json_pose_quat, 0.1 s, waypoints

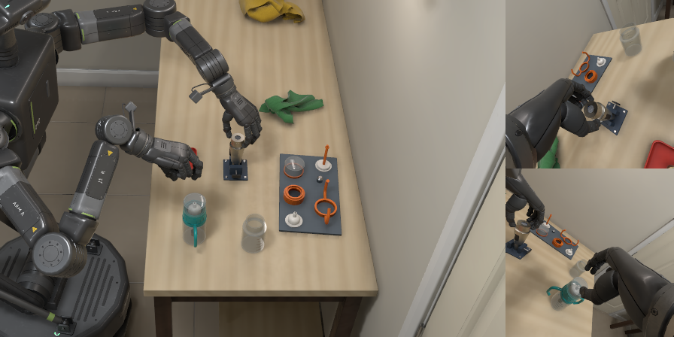R 494 -159 1067, 30 4 -95, 95 12 30, 35, tips 15 22 124, 24 72 126, 6 72 125, -10 40 66, -22 39 60. L 599 84 979, 0 1 -100, -91 42 1, 39, tips 16 -20 124, 22 -73 126, 4 -73 125, -13 -73 122, -28 -76 109. Base. Camera 719 -1328 2356, -3 69 -73, 99 12 7
{"right": {"position": [0.494, -0.159, 1.067], "rotation": [0.100, 0.653, 0.742, 0.112], "gripper": 0.035, "thumb": [0.015, 0.022, 0.124], "index": [0.024, 0.072, 0.126], "middle": [0.006, 0.072, 0.125], "ring": [-0.010, 0.040, 0.066], "little": [-0.022, 0.039, 0.060]}, "left": {"position": [0.599, 0.084, 0.979], "rotation": [0.001, -0.538, 0.843, 0.004], "gripper": 0.039, "thumb": [0.016, -0.020, 0.124], "index": [0.022, -0.073, 0.126], "middle": [0.004, -0.073, 0.125], "ring": [-0.013, -0.073, 0.122], "little": [-0.028, -0.076, 0.109]}, "base": [0.000, 0.000, 0.000]}

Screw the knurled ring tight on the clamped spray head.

{"right": {"position": [0.494, -0.160, 1.067], "rotation": [0.097, 0.651, 0.745, 0.110], "middle": [0.007, 0.072, 0.125], "ring": [-0.010, 0.041, 0.066], "little": [-0.022, 0.040, 0.059]}, "left": {"position": [0.599, 0.083, 0.979], "rotation": [0.001, -0.797, 0.604, 0.001], "thumb": [0.015, -0.020, 0.124], "index": [0.021, -0.074, 0.126], "ring": [-0.013, -0.075, 0.122]}}
